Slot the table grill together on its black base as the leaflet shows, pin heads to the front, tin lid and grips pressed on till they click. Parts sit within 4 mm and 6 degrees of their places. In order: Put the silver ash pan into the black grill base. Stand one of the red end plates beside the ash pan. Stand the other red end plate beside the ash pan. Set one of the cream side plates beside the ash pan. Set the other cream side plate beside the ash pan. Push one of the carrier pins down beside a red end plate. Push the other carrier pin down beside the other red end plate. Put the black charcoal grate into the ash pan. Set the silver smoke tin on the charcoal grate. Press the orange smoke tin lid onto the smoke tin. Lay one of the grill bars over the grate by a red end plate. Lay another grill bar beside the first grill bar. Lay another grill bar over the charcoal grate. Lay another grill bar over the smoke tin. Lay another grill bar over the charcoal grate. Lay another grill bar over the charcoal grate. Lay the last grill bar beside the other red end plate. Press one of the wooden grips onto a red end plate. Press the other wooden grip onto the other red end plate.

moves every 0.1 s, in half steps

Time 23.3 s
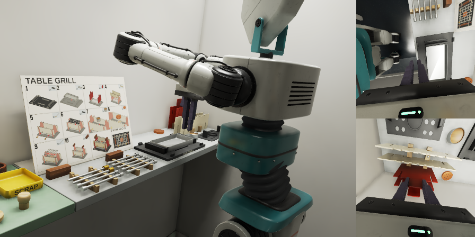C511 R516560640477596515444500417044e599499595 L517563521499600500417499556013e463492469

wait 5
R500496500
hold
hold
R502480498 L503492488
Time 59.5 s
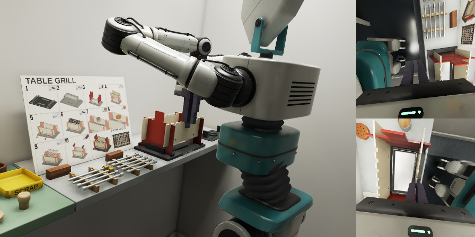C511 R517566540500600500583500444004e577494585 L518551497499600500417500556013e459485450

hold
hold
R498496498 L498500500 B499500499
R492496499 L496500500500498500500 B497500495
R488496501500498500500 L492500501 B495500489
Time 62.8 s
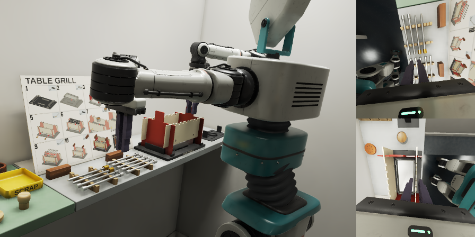C511 R522550548500600500573501432019e590488580 L462573463501600500417501556013e472510388

R536468566500538498500 L409534448
R532478565500538500540 L416532451
R527488563500538500540 L436524465
R525500561500538498540 L459514479
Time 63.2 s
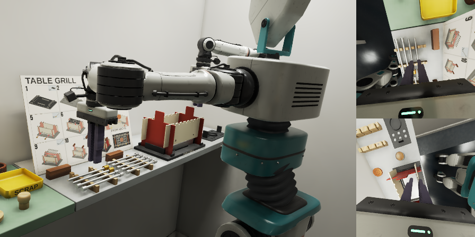C511 R529545563500600500550500414019e601486584 L445580452501600500417501556013e475510384

R521514560500538498540 L479506490
R521526562500538500540 L492502497
R524538568502538500522e536514514
R529548573502538500500e536518514 L500500500500500502500e502506500
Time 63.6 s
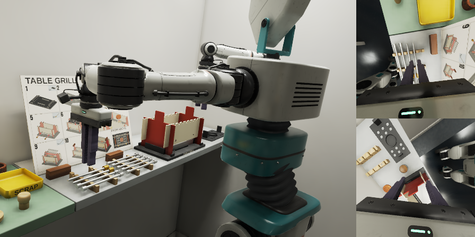C511 R534550576500600500523500403073e608489587 L442581451501600500417500556013e476510384

R535552576500534500500e544526515
R544554582500532500500e550530514
R550554581500534500500e550528512
R551550577500534500500e547524509
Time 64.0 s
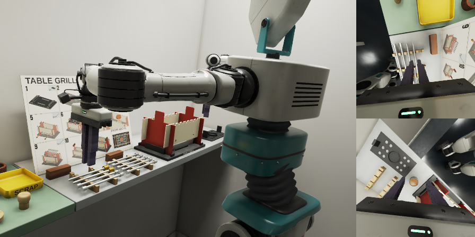C511 R543562594500600499497499400073e618495591 L442581451500600500417500556013e476511383

R546546567502536500500
R539540556502538500500
R536536550502538500500
R534536550500538500500
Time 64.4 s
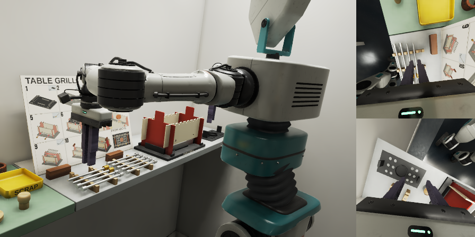C511 R552571607500600500469500405073e625499592 L442581451500600500417500556013e476511383

R531538557500536500500
R527540561502534500500
R518532552502522500500
R509520539500510500500
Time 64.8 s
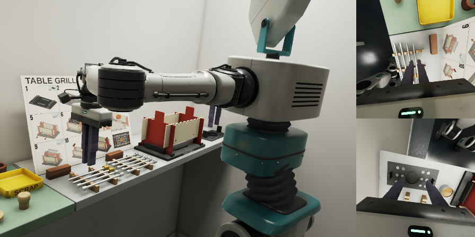C511 R558580619500600500448500415073e627504592 L442581451500600500417500556013e476511383

R503508522
hold
hold
hold
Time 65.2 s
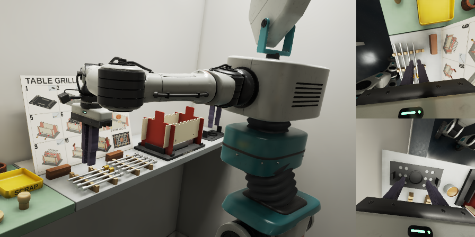C511 R558581622500600499447500415073e627504592 L442581451500600500417500556013e476511383

L500510502
L500520504
L500532502
L498538502
